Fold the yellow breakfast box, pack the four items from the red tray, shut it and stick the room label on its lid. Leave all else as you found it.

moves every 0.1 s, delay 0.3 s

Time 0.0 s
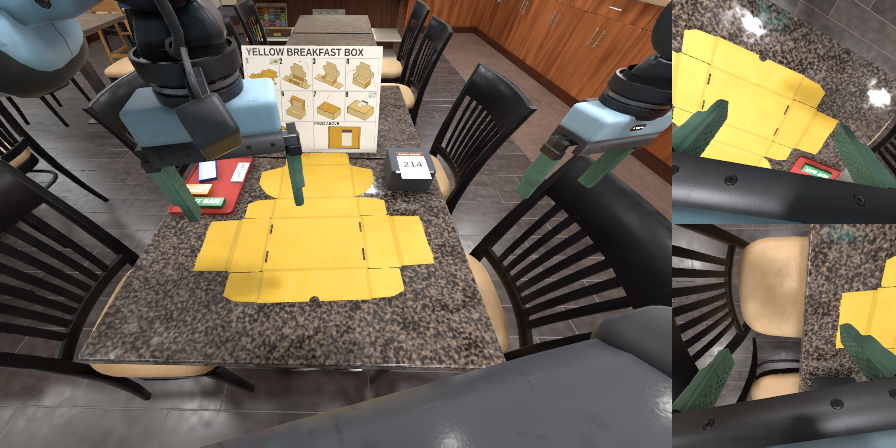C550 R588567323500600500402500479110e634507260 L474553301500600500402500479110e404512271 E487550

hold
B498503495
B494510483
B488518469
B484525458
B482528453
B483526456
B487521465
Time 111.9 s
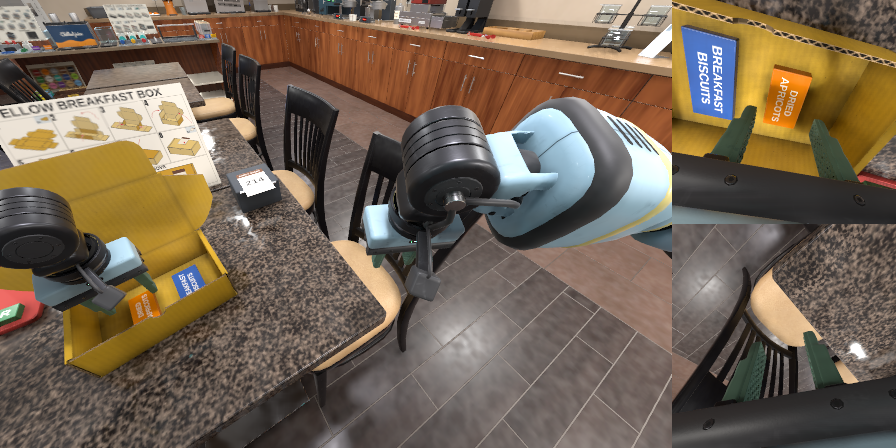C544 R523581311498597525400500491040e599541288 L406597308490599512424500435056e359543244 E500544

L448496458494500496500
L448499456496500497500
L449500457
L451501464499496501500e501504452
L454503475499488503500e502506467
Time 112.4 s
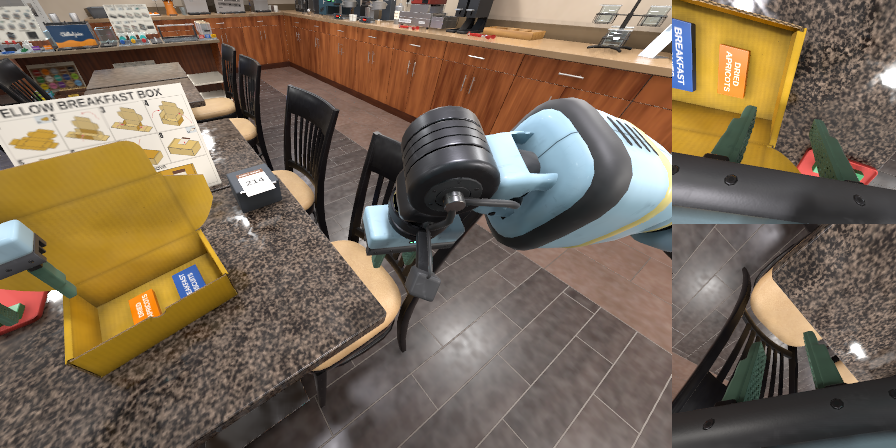C544 R523581311498597525400500491040e600541288 L385586291501600500423500436056e353542218 E500544

L459506491500480504500
L465509507501471505500
L469512519501464507500
L472512527501460508500
L475513532501457508500
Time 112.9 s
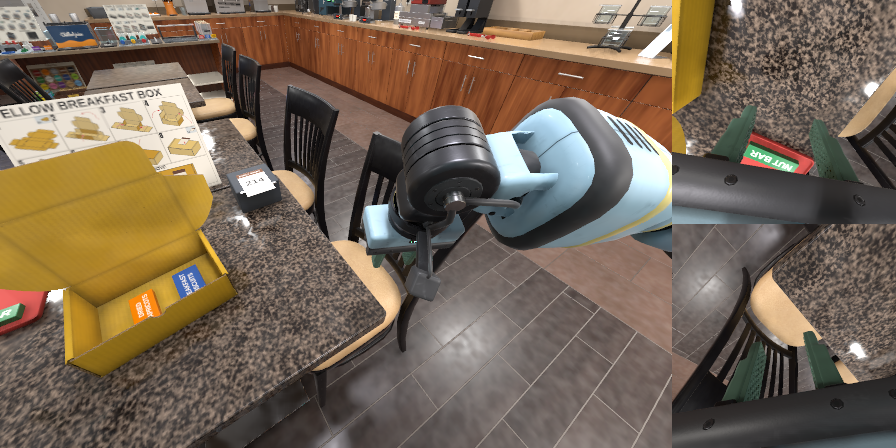C544 R523581311498597525400500491040e600541288 L360588278498600499440498420056e354544203 E500544

L476513533501456509500
L476513533501457509500
L477512533502457509500
L482512526501466508500
L492508513500484505500
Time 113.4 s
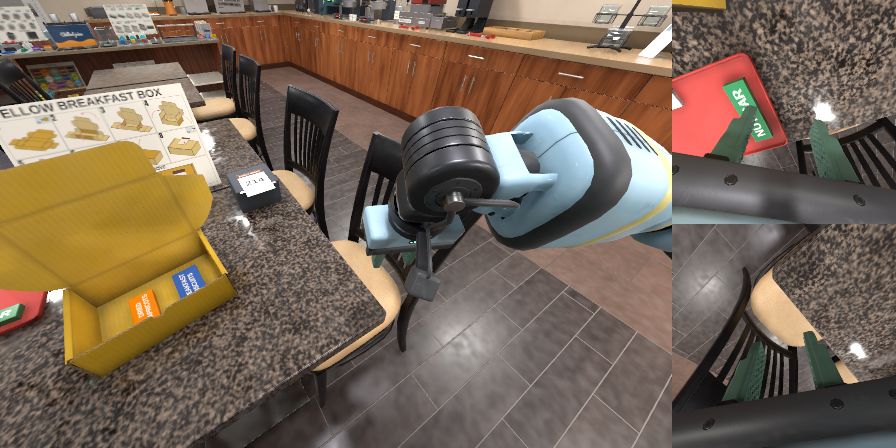C544 R523581311498597525400500491040e599541288 L345594293486599494514496401056e354543221 E500544

L499502503
hold
L501500501499500501500
L500501501
hold
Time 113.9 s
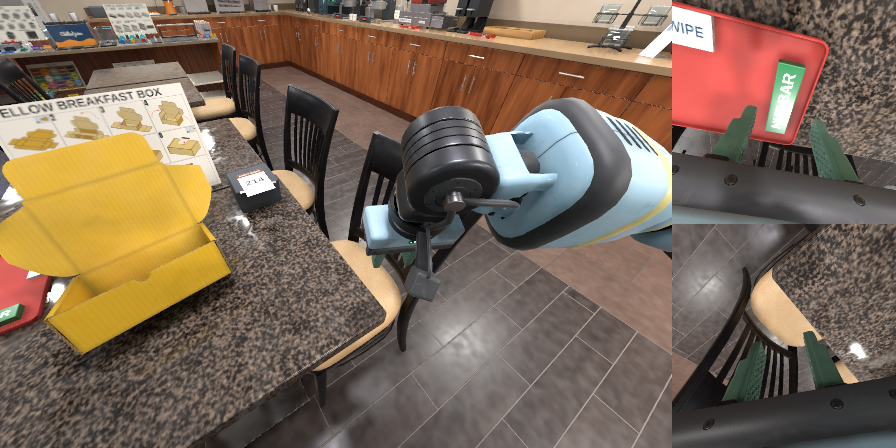C544 R523581311498597525400500491040e599541288 L339598301483598490551500414056e355544230 E500544

hold
L507498492
L513496484
L515495481
L516496482
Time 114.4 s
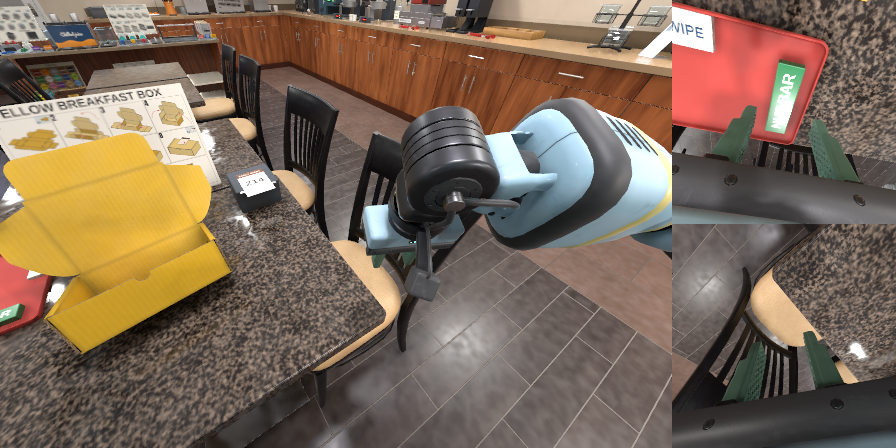C544 R523581311498597525400500491040e600541288 L339598301483598489551500414056e355544229 E500544

L515497483
L515498483
L513499484
L512500486
L510501487
